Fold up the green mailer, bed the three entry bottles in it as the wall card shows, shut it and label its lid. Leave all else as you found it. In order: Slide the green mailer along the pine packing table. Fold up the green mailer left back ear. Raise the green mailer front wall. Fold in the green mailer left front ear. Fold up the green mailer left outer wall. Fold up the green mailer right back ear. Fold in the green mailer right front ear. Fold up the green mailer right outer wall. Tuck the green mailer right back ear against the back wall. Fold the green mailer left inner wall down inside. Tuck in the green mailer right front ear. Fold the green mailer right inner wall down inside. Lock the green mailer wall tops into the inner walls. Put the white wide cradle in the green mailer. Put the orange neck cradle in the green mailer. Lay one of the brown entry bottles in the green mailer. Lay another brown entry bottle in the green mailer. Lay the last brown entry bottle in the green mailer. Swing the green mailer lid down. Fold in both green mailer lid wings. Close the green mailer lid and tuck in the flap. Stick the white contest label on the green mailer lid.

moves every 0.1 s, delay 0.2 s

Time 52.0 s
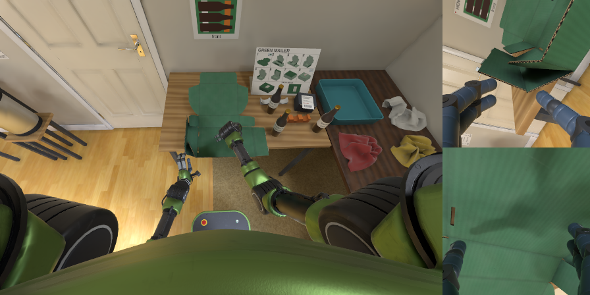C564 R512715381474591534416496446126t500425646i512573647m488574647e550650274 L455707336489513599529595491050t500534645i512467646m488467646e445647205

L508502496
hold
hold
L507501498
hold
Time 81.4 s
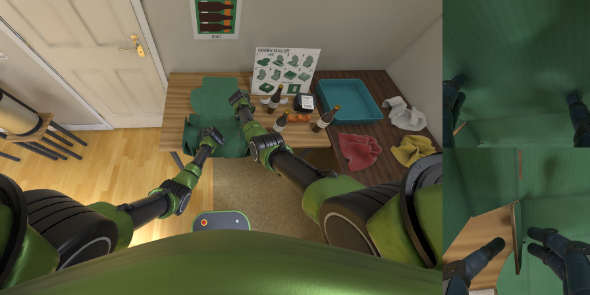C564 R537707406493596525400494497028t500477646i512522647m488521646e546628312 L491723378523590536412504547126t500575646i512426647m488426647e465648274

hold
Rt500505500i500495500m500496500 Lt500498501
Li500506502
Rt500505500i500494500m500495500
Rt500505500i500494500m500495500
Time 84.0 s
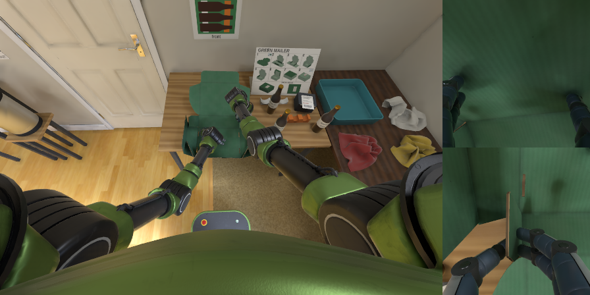C564 R536706401501600509400502491000t500492645i512508647m488507645e543623315 L491723378523590536412504547126t500575645i512426647m488426647e465648273

R502500498499500500500
Ri500488494m500494498
Rt500516492i500485493m500491497 L500511497
R501501499t500525485i500478488m500483493 L499502498499501500500i500504502
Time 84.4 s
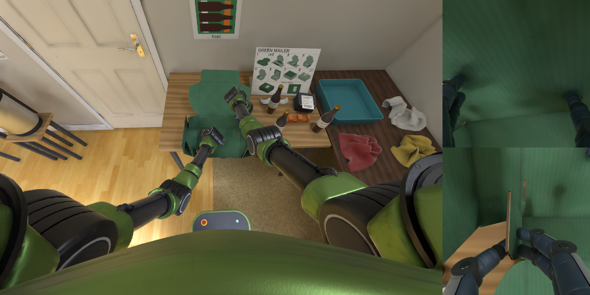C564 R536706400501600508400502491000t500492645i512508647m488507645e543623315 L491723378523590536412503547126t500575645i512426646m488426647e465648273

Rt500530480i500473485m500479490 L498492498499503500500
Ri500473484m500479489 L497481498500504500500
Rt500530480 L497473499501504499500
L499478498t500501500i500498500
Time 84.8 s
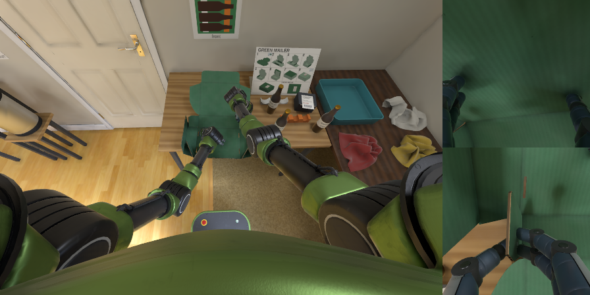C564 R536706400501600508400502491000t500493645i512507647m488506645e543622315 L490720377523591535413504549126t500574646i512429648m488426647e464649271

L500488499500502500500i500497499
Li500497499
hold
hold
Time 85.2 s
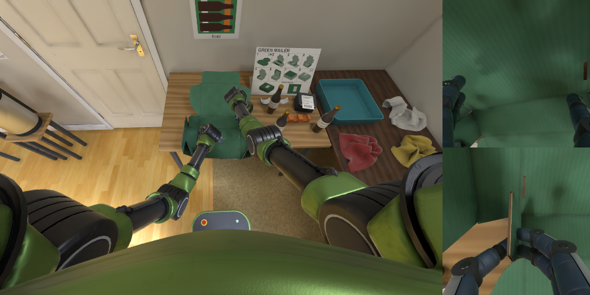C564 R536706400501600508400502491000t500493645i512507647m488506645e543622315 L489715377525591535414504552126t500575646i512427647m488426647e463650269

hold
hold
L489482502499496490500t500496500i500504500m500504500
L477463504498492481500t500488500i500512500m500512500
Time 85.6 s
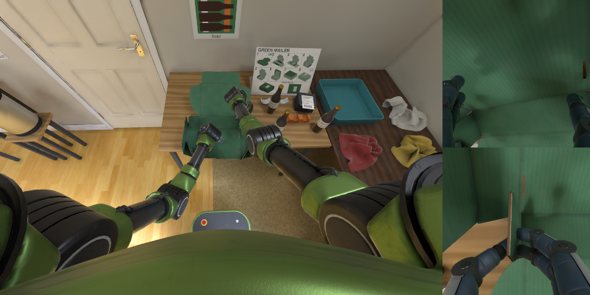C564 R536706400501600508400502491000t500493645i512507647m488506645e543622315 L489715377525591534415504552126t500575646i512426647m488426647e463650269

L465447505497489473500m500511500
L461444504496490470500t500489499i500510499m500510499
L458446501496490468500t500489499i500510499m500510499
L455449499496491467500t500489500i500511500m500511500
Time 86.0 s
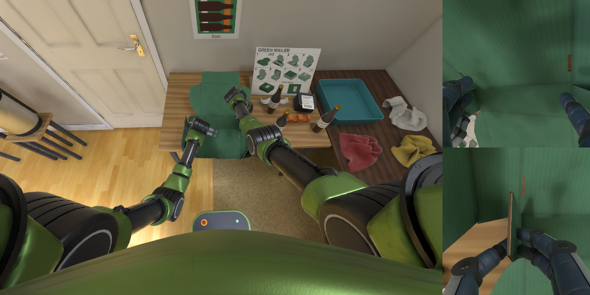C564 R536706400501600508400502491000t500493645i512507647m488506645e543622315 L480700378543583535414527542106t500563646i512439647m488439647e457651266

L453457496496491466500t500488500i500512500m500512500
L451467493496491466500t500487500i500512500m500512500
L450480490496491466500t500488500i500512500m500512500
Rm500480490 L450491487496490466500t500488500i500512500m500512500
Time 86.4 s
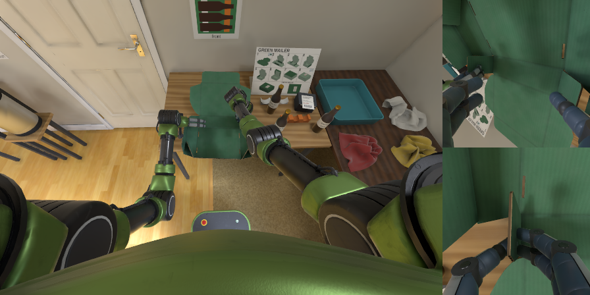C564 R536706400501600508400502491000t500493645i512507647m488506645e543622315 L465685378568563538427560531077t500548645i512453647m488453647e450652265

L453503484495490466500t500488500i500512500m500512500
L457513482495489466500t500488500i500512500m500512500
L463524480494489466500t500488500i500512500m500512500
L468532478494488466500t500497499i500503499m500503499
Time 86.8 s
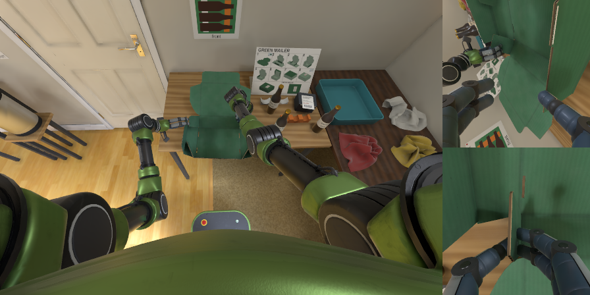C564 R536706400501600508400502491000t500493645i512507647m488506645e544622315 L449683373583535545453586520048t500533646i512467647m488467647e444652263

L474540476494488466500t500486496i500511497m500511497
L479545474493487467500t500498500i500502500m500502500
L484549472493487467500t500488497i500510498m500509498
L488550469492486468500t500502502i500500502m500500502
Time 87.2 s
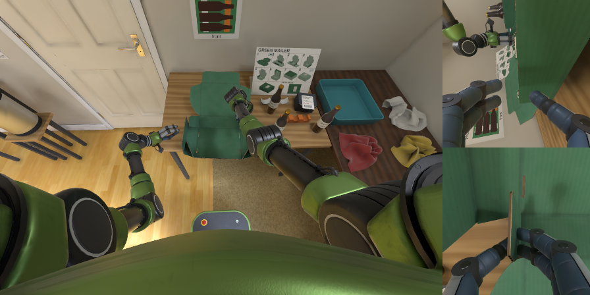C564 R536706400501600508400502491000t500493645i512507647m488506645e544622315 L438697365583501556493599508028t500522644i512477646m488476645e441652261

L492549468492485470500t500494498i500505499m500505499
L496546467491485472500t500505502i500497501m500498501
R502499497 L502539469492486476500m500498501
L509530473493487480500
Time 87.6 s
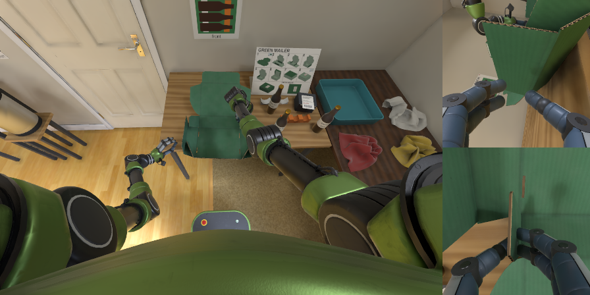C564 R536706400501600508400502491000t500493645i512507647m488506645e544622315 L434712355568480570527596501024t500521644i512479646m488479646e436651262

L521518481495491487500
L530506489497495493500
L528499494
L518497497
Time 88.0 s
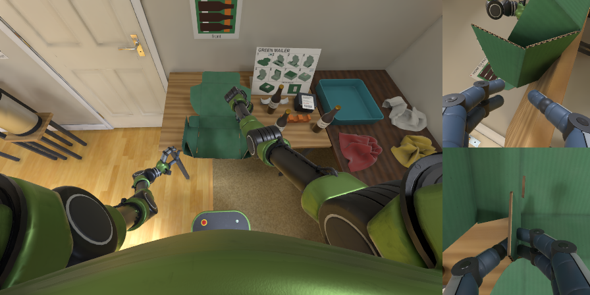C564 R536706399501600508400502491000t500493645i512507647m488506645e544623314 L439719350558474577542591500029t500524645i512477646m488477647e438651261

hold
hold
hold
R501500498
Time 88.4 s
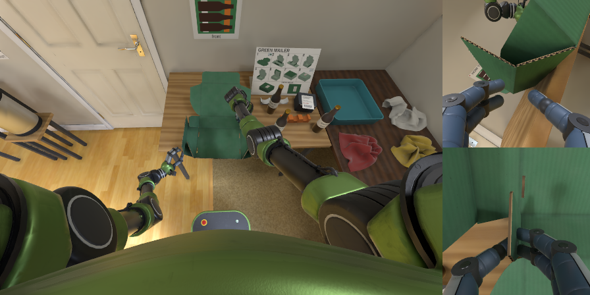C564 R536706400501600508400502491000t500493645i512507647m488506645e544623315 L443718350557474578542591500029t500524645i512477646m488477647e440652258

hold
Ri500473484m500481491 L502498499
hold
L502498499
L502498499
hold
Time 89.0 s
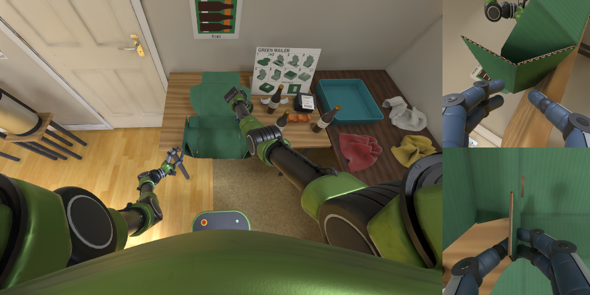C564 R536706400501600508400502491000t500493645i512507647m488506645e544623315 L443718350557474578542591500029t500524645i512477646m488477647e440652258

hold
R501500493506500499500 L507494500
R500500488513501498500 L512489502
R500501482518501498500 L516485505500500503500
R500501480520502498500 L517484507500500507500
R500503480520501498500 L515486511500501511500
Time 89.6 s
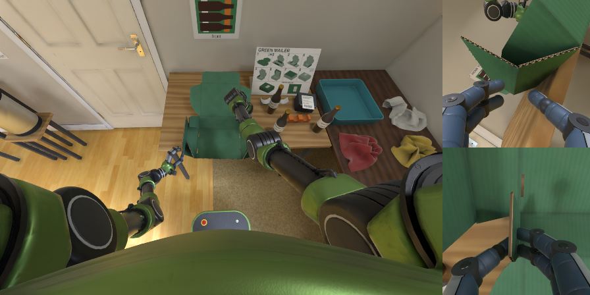C564 R536705398503599516400504492000t500493645i512507646m488506645e545632304 L445716350557474578542591500029t500524645i512477646m488477647e444653254

R500504482520502498500 L513487514501501514500
R500505483520502498500 L512488517501502517500
R499506483520502498500 L511489517501502518500
R500508483520502498500 L510491514501503516500
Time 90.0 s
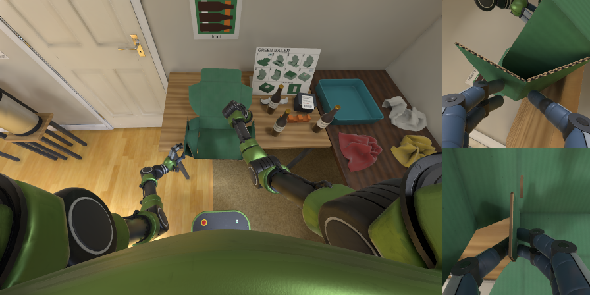C564 R535706393505592538400507495000t500493645i512507646m488506646e547644289 L449712355561481577530595500029t500524645i512477646m488477647e447654250

R500509483519502499500 L509493511501503512500
R500510484519502499500 L508494509501503509500i500501501
R500511485519502499500 L507496508500502508500
R500512486519502499500 L507496508500502508500
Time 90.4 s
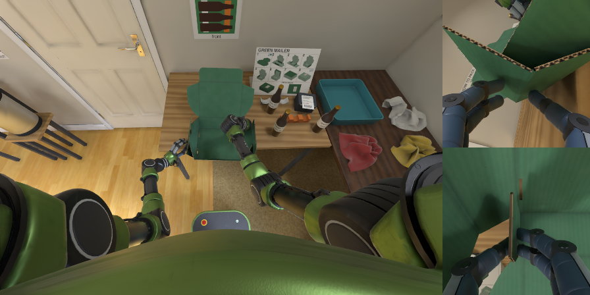C564 R535707388508582557400510500000t500493645i512507646m488506646e550649276 L452709360566491575514599500029t500524645i512477646m488477647e449654249

R500513487519502499500 L507497507500503508500
R500513487519502499500 L507496507500503508500
R500514488518502499500 L507496507500503508500
R500515488518502499500 L507496508500503508500i500501499
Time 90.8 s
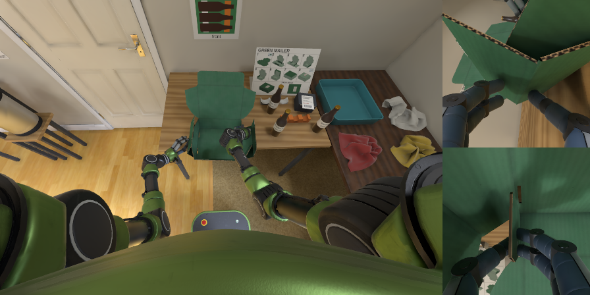C564 R535709384510567574401510505000t500493645i512507646m488506646e552652269 L454708363569497573505600500029t500524645i512477647m488477647e449654250

R501515490517502499500 L507496508500503507500
R501512492513501500500 L505498505500502505500
L504499502
Li500499500
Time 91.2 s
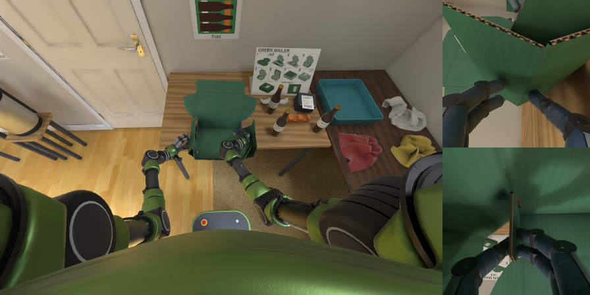C564 R534712381513550586401510509000t500493645i512507646m488506646e552652266 L455706365571503570496600500029t500524645i512478646m488477647e449654251

hold
hold
hold
hold
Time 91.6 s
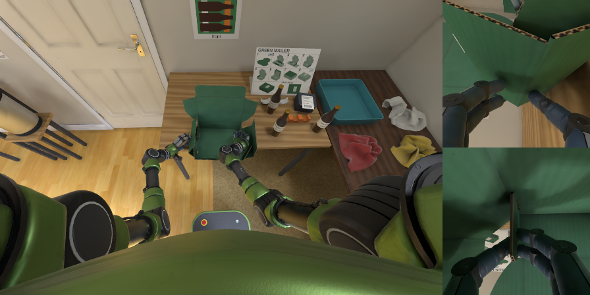C564 R534713380512546588401509510000t500493645i512507646m488506646e552652265 L456706365571504570495600500030t500524645i512477646m488477647e449654251

hold
L503501500
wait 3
L508498501499503509500
L514496503498506517500
L519494505498509524500i500501500
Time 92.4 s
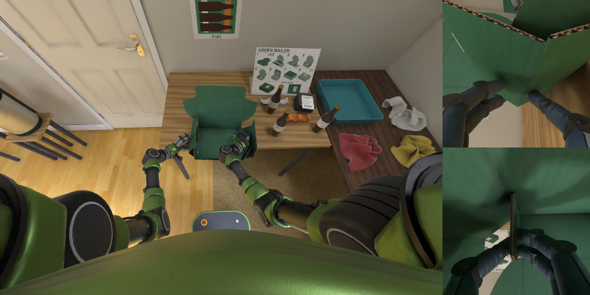C564 R534713380512546588401509510000t500493645i512507646m488506646e552652265 L456707365571504570495600500030t500524645i512476646m488477647e449654251

L520494505498510527500
L520494506498510527500
L520494506497509527500i500502500
L517496504497508525500
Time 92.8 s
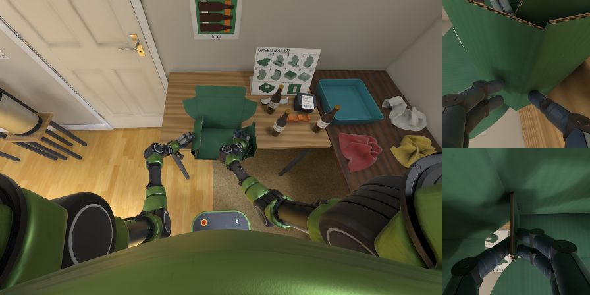C564 R534713380512546588401509510000t500493645i512507646m488506646e552652265 L461705367574525562469595500030t500524645i512476646m488477647e450654250

L512499503496507524500
L508501501496507523500
L507501501496506521500
L505501500497504515500i500502500
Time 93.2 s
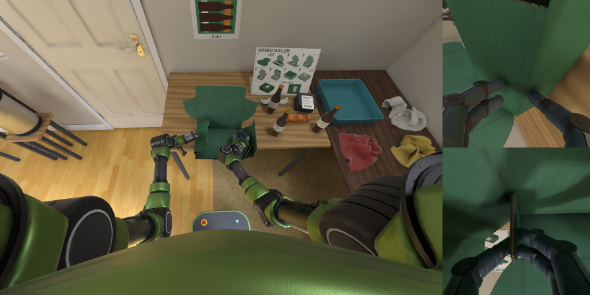C564 R534713380512546588401509510000t500493645i512507646m488506646e552652265 L466704368569548554443582500030t500524645i512476647m488477647e451654253

hold
Li500502500
hold
hold
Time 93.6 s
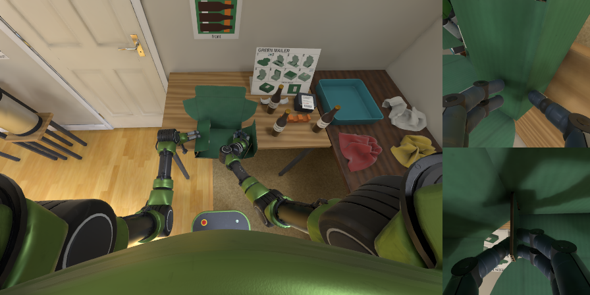C564 R534713380512546588401509510000t500493645i512507646m488506646e552652265 L466704368563560549430572501030t500524645i512476647m488477647e451654254

Rt500516492i500485493m500490496 Li500503500
Rt500501500i500499500m500499500
Rt500499500i500501500m500501500
Rt500498500i500503500m500503500
Rt500497499i500503499m500504499
Rt500492499i500508499m500508500
Rt500487500i500513500m500513501
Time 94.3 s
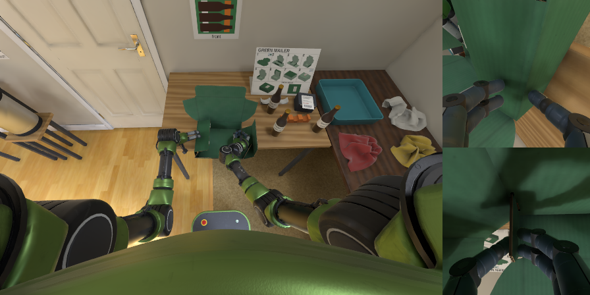C564 R534714380513547587401509509003t500489645i512510647m488509646e552652265 L466704368563560549430572501030t500524645i512477647m488477647e452654254

Rt500490500i500511500
hold
Rt500498500i500502500m500503500
hold
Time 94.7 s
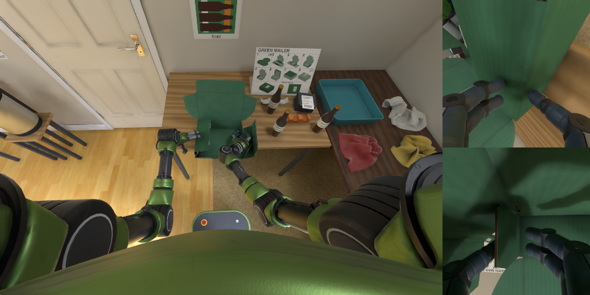C564 R534714380513547587401509510026t500478645i512521646m488520647e552652265 L466704368563560549430572501030t500524645i512477647m488477647e451654254

hold
hold
R500484493 L504503499499501505500
R500467485500501501500 L504503499499501508500i500503500
R500456472498503506500 L504503499499501508500
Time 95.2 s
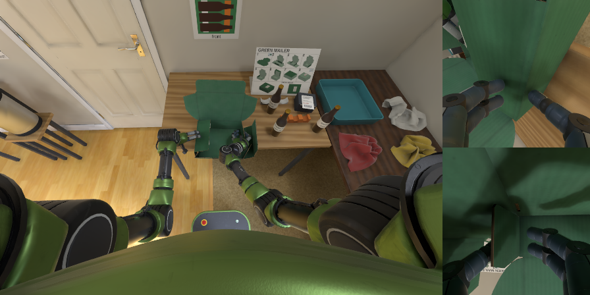C564 R534711379513547587401509510028t500477645i512522646m488522646e552652265 L467704368562562549429570501030t500524645i512477647m488477647e452654254

R502456461496505513500
R505464450494506519500
R509473442492506522500
R514486437492506523500
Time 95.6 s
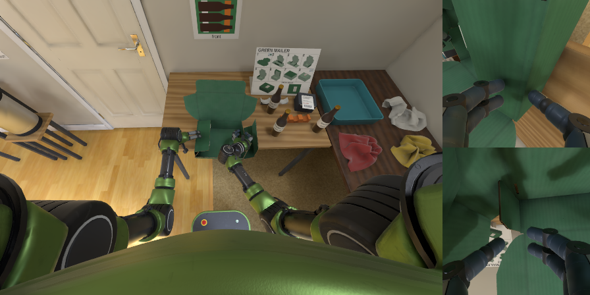C564 R534697366510553584401495515028t500477645i512522646m488522646e559655252 L467704368559565548425566501030t500524645i512477647m488477647e452654255

R517498436492505522500
R519513442492505519500
R519522454493504516500
R514526478495503510500
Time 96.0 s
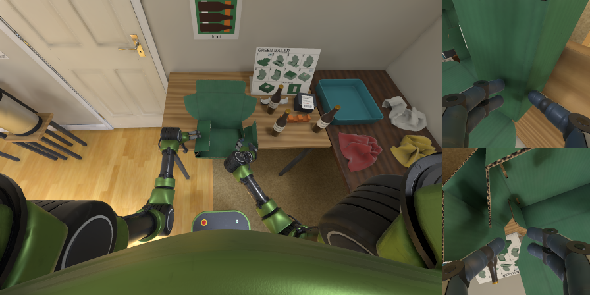C564 R538696348502561579405475521028t500477645i512522646m488522646e570654234 L467704368559565548425566501030t500524645i512477647m488477647e452654255

R508526502
R504524519
R502523524
R501516517 Li500503499
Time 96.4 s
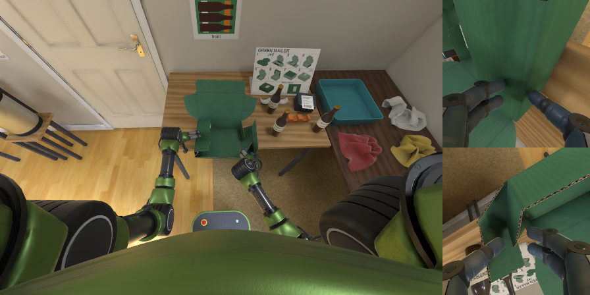C564 R541704345498564577408468525028t500477645i512522646m488522646e571653231 L466704369558565548425566501030t500524645i512477647m488477647e452654256

R501509509
L503503499500500501500
hold
Li500503500
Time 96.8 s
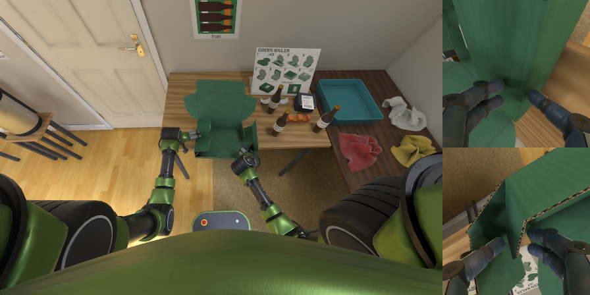C564 R541708349499564577408468525028t500477645i512522646m488522646e568654235 L467704368558565548425566501030t500524645i512477646m488477647e452654255

R502501500
Rt500504500i500496500m500495500
hold
Rt500504500i500496500m500495500
Rt500504500i500496500m500495500
